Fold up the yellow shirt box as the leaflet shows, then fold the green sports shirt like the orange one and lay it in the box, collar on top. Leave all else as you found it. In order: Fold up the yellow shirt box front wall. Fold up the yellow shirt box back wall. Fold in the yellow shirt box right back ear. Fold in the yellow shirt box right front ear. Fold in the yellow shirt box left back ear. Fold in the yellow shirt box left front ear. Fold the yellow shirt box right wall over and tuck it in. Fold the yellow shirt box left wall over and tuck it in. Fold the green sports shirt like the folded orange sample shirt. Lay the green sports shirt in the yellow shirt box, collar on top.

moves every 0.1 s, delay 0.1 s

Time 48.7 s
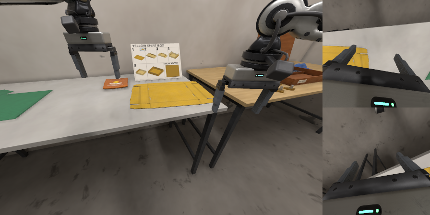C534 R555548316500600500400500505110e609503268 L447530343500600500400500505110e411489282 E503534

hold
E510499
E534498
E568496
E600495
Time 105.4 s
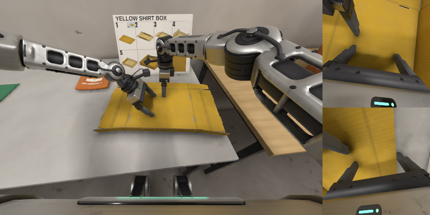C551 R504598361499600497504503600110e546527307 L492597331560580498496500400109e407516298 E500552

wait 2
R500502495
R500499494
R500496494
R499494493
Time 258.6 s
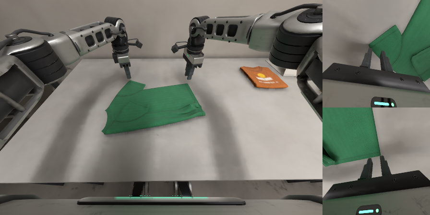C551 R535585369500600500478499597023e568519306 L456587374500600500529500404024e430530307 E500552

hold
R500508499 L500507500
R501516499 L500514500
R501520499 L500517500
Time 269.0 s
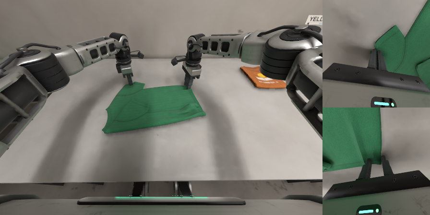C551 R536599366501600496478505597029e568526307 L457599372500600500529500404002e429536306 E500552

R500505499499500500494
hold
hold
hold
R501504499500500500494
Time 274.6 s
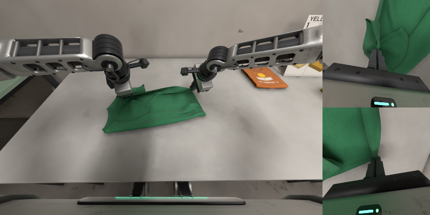C551 R539592354490590543480456588004e598512292 L466580332492592538527539412002e400526294 E500552

R502503495508500502500 L505514480506500501500
R502503496507500502500 L504515484506500501500
R501504497506500501500 L503515489505500501500
R500503498506500501500 L501515493504500501500
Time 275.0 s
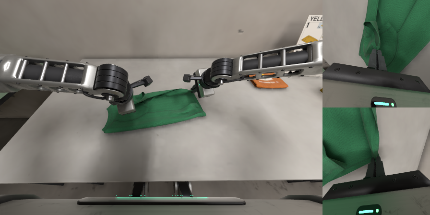C551 R540593352488584553482446582004e603516289 L467586322490588547526548416002e402530295 E500552

R500502499506500501500 L500513496504500502500e504506503
R500502499505500501500 L501511497504500501500e505504503
L501506499
L500502500
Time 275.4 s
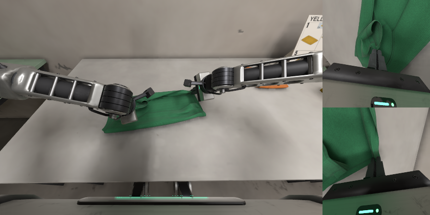C551 R540594351487579560482439577004e605519288 L468592320488584553526554420002e404533296 E500552

hold
hold
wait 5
R502501495502500501500 L501500493
R503501489504500501500 L502500486
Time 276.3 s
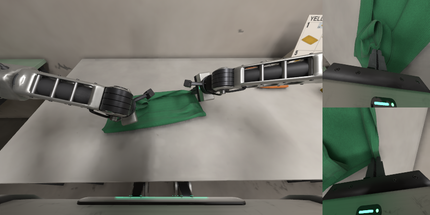C551 R540594351486579560482439577004e605519288 L468592320488584553526554420002e404533296 E500552

R504501487505500501500 L503502483
R503501489504500501500 L503503485
R502502493 L502502490
R501501498501500500500
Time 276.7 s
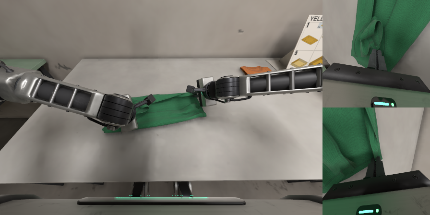C551 R541595346485575565483434573004e609522284 L469593314488584553526554420002e405534297 E500552

R500500500
hold
hold
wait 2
R500499499500500500512 L500499500500500500513
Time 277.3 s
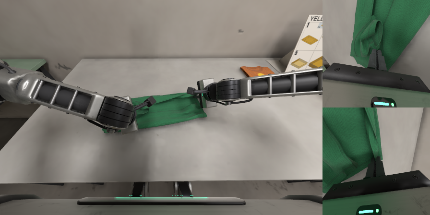C551 R542595345485574565483433573004e610523284 L469593313488584553526554420002e406535297 E500552

R501497498500500500524 L500498500500500500525
R501495496499500500500 L500496499
R502494492497500500500 L501493498498500500500
R503487489494500499500e501483496 L501487497493500499500
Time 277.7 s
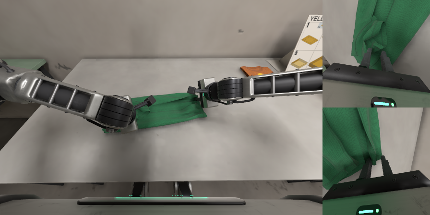C551 R542593344485575564483434573028e610522283 L469592312488584553526554420027e406534297 E500552

R503483487492500498500e500479496 L501482497489500498500
R501488491494500498500 L500487498492500498500
hold
hold
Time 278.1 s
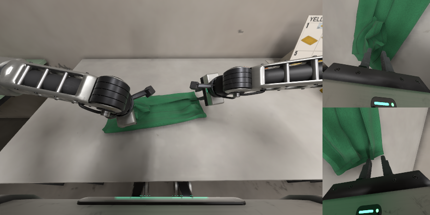C551 R543588340487581557482441579028e611516281 L470586311490590543527544414027e404530296 E500552

L500500500
R500500501500501500500 L500500502499500500487
R500499502498506502500 L498499516494501499500
R500499503495512503500 L495497530489502498473
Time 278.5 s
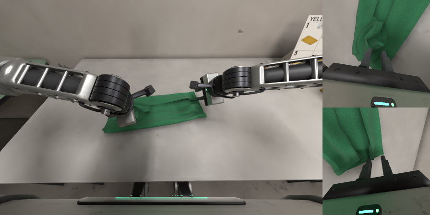C551 R543588340488581557484441579028e611516281 L470586313491591541526542413027e403530296 E500552

R500499503494514503500 L494496536486502497500
R499499503495514503503 L495497535486502497500
R499499503495514504500 L497501529488503497500
R500499503494514504500 L498505522490503498500
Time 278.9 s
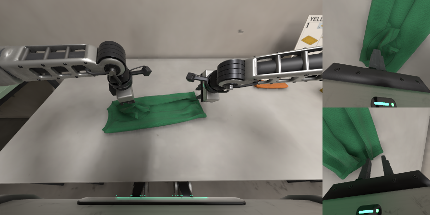C551 R543588341495585552504448585031e608515285 L467585328495597522525522406000e401528294 E500552

R500499503494514503500 L498507519491502498500
R499499503495514503500 L499508517492502498500
R499498503495514503500 L500514509493502499500
R500499503495514503503e492496506 L502519499494501499500
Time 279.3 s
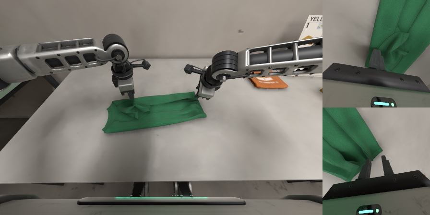C551 R542587342501589545525456586031e604515288 L467589335499600508522508403000e404530296 E500552

R499499503495514504500 L503515488495500499500
R499498503494514504500 L504507481
R499498502494514503500 L505503479498500500500
R499499502495514503500 L505502479498500499500
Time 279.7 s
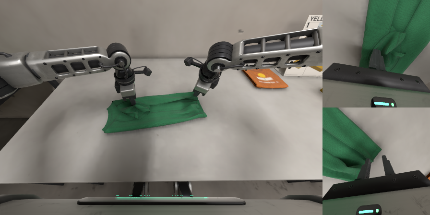C551 R542587344504593537546465582034e601514290 L468594330500600502522502402000e404533296 E500552

R499499503495514503500 L504501480
R499499503494514503503 L503501482
R499499502494514504500 L502501483e499497499
R498499502495514504500 L502501483
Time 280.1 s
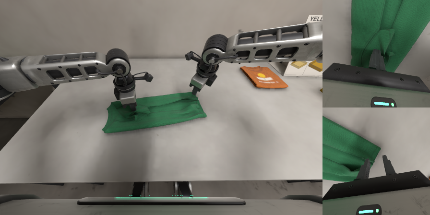C551 R542586345507596527564475573037e597514293 L470594321500600501522501402000e403534295 E500552

R498498503495514503500 L503500483
R499498503495514503500 L503501483499500500500
R499499503495514503500 L502501484
R498499502494514503500 L502501484500501500500
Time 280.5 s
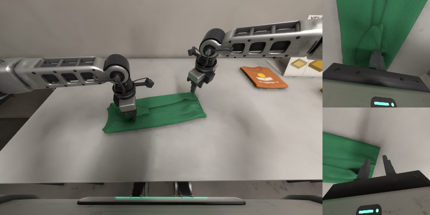C551 R541586346507598518579484559037e595515295 L471595314500600500522500402000e402534294 E500552

R498498502494514504500 L502501484500502500500
R498498502495514504503 L502501485
R498498503495514503500 L502501485500501500500
R498498503495514503500 L503499484500503500500
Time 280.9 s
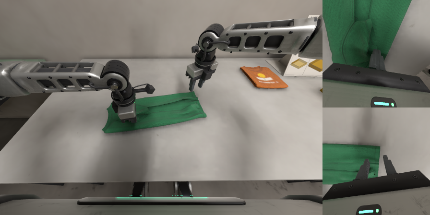C551 R540585347504600509591493541040e592516296 L472595307500600501520501402000e401534294 E500552

R498499503495514503500 L505487486499507500500
R498499502495513503500 L507476490500510500500
R499499501497508502500 L505481495500508500500
R500499501499502501500
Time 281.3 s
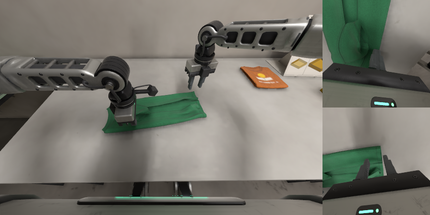C551 R539584348500600500597500522040e590517298 L474589302501600501509501400000e402532294 E500552

hold
hold
R500501500 L507499501500504500510
R499503501500500501500 L514498502500509500500
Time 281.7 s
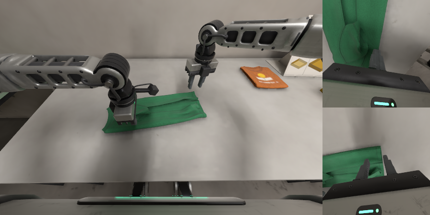C551 R539584348500600500598500522040e590517298 L474588302500600500507500400000e402531295 E500552

R500504502499500502500 L520498504500513500500
R500504502499500502500 L524498505500516500507
R500504502499500502500 L526497505500518500500
R499504501499500502500 L526497505500518500506
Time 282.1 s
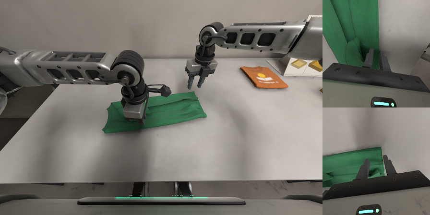C551 R539586349498600499597503522040e590518298 L484587303500600500486500401017e410531300 E500552

R499504501499500502500 L526497504500517500500
R500504502499500502500 L526497504501517500507
R500504502499500502500e498499501 L525497505501517500500
R500504501e498498501 L525497505500517500506
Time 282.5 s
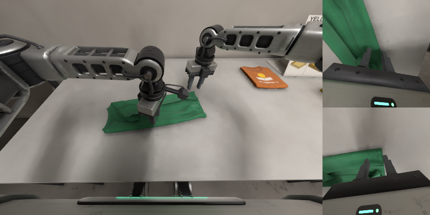C551 R539588350494600497597506522040e590520298 L495586305500600500460500408030e422530304 E500552

R500504501e500502500 L525497505500517500500
R500505500 L526498505500517500504
R500506500 L527499505500517500500
R500505500 L528499506501517500500
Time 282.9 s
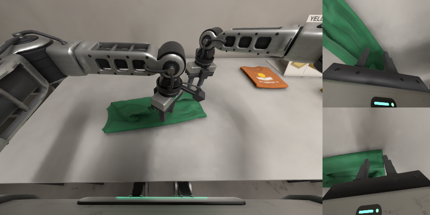C551 R539589350494600497597507522040e589520299 L507584308499600500438500422040e433529307 E500552

R500505500 L529500507501517500500
R500505500 L530501508501518501500
R500505500 L531501509501518501500
R500505500 L531501509502517501500
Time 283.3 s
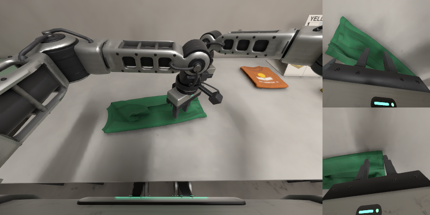C551 R539592350494600497597507522040e589521299 L520584311498600501419499442040e447529308 E500552

R500505500 L531501508502517501500
R500505500 L531501508501517501500
R500506500 L531504509501516501500
R500506500 L530507509501515501500
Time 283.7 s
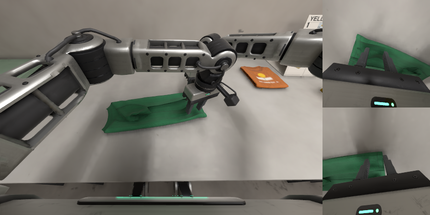C551 R539594350494600497597507522040e589522299 L533585315497600503407498464040e462528306 E500552

R500505500 L524515508501511501500
R500504500 L518522506500506501500
R500503500 L510523504500503500500
R500502500 L503519501
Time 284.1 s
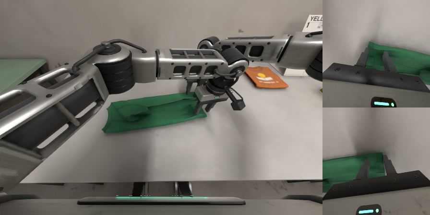C551 R539596350494600497597507522040e589523299 L543592318495600504403496478040e474531301 E500552

L499511500
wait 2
L500500500
hold
R500501500
R500502500 L500501500
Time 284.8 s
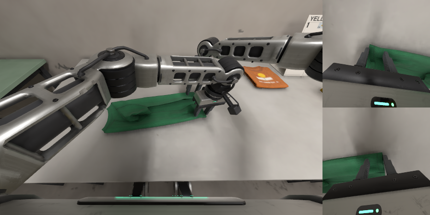C551 R539596350494600497597507522040e589524299 L543596318496600505402497478040e475534301 E500552

R500503500 L500503500
R499504500 L500504500
R499505500 L500503500
R500505500 L500503500
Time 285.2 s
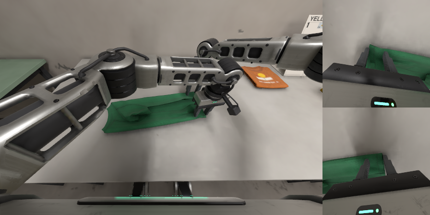C551 R539597350494600497597507522040e589524299 L543597318496600505402497478040e475534301 E500552

R500505500500500500490 L500503500500500500490
R498505499500500500490 L498502500500500500490
R496505499499500501490 L496502500500500500490
R495504498 L495503500
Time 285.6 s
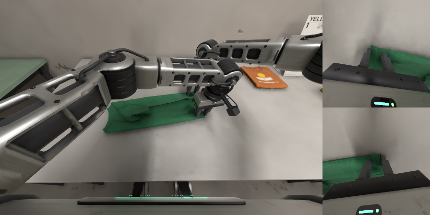C551 R538598350494600498597506522030e588525300 L543598318496600505402497478030e475535301 E500552

R495504498499500500490 L495503500500500501492
R495504498500500500500 L495502500
R496503498500500500492 L494502499500500500492
R495503498 L494503499500500500492
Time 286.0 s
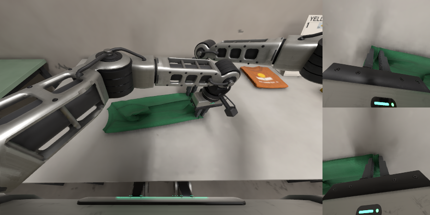C551 R537598350494600497597507522016e587525300 L541598317496600505402497478015e473535302 E500552

R495503498 L495503500500500501495
L496502500
R498504499
L498503500
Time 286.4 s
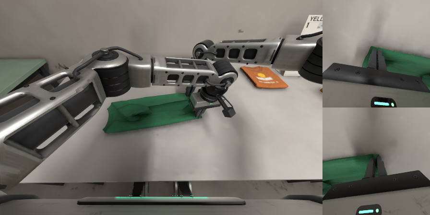C551 R535598349494600497597507522008e587525300 L539598317496600505402497478002e471535303 E500552

hold
hold
R499501499 L499501501499500500500
R499498499 L498498501
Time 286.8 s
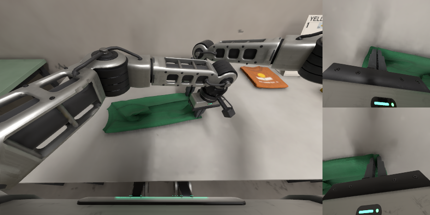C551 R535598349494600497597507522008e587525301 L539598317496600505402497478002e471535303 E500552

R497493499 L496493500
R493488499 L494488499
R488483498 L490484498501500499500
R485481498500500499500 L486482497501500498500
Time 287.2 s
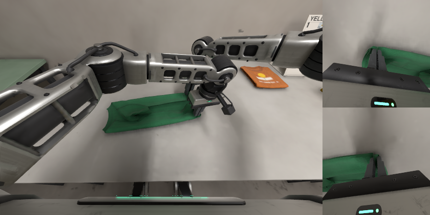C551 R533594348494600497597507522008e586523301 L537594317496600505402497478002e469533303 E500552

R481478497 L482479497500500497500
R480479496500500499500 L481479497
R487487497 L487486498500500499500
R495496499
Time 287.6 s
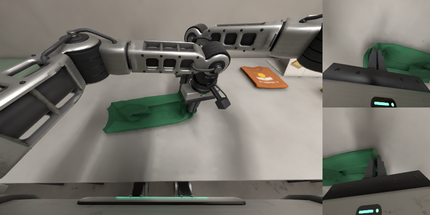C551 R525586347495600497597505522008e582519302 L530586315500600506402501478002e459528306 E500552

hold
hold
hold
hold
R490490498500500499500 L490490498500500499500
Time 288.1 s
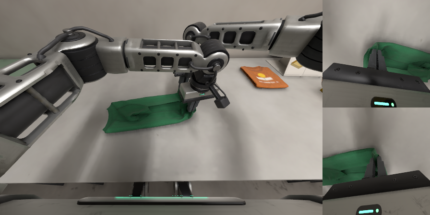C551 R524585347495600497597505522008e581518302 L529585315500600506402501478002e458528307 E500552

R479479496 L480479496501500497500
R473474495501500499500 L475474495501500497500
R474475495501500499500 L476475495500500497500
R475475495500500499500 L477475496500500497500
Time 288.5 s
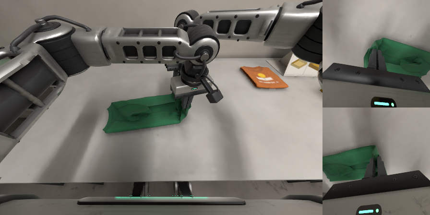C551 R516577345496600498597504522008e576515303 L521576314504600507403505478002e449524308 E500552

R474475495500500498500 L476476496500500497500
R474476495 L476476495500500498500
R475476495500500499500 L477476495501500498500
R475478495500500499500 L477477496501500497500
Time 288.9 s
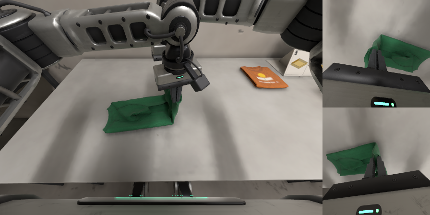C551 R504566343499600498598502522008e566509304 L511566312508599508403510478002e436520307 E500552

R474479495 L476479496500500497500
R474482495 L476482496500500497500
R475486495 L477487495501500497500
R475493496500500501500 L476494495501500497500
